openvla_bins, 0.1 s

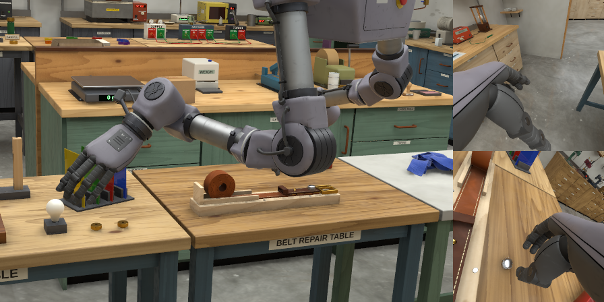R 183 64 2184, -5 96 27, -99 -8 9, 33, tips 15 23 124, 23 71 125, 5 71 125, -11 40 66, -27 38 60. L -280 62 1388, -49 76 43, 44 -21 87, 96, tips 15 12 123, 26 -105 124, 5 -106 125, -16 -106 122, -40 -102 103. Base. Camera 682, 6 -96 -26

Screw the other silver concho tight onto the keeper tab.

128 130 128 128 123 127 89 128 128 128 128 128 128 128 128 128 128 128 128 128 128 128 128 128 128 128 128 128 255 128 128 128 128 128 128 128 128 128 128 128 128 128 128 128 128 128 128
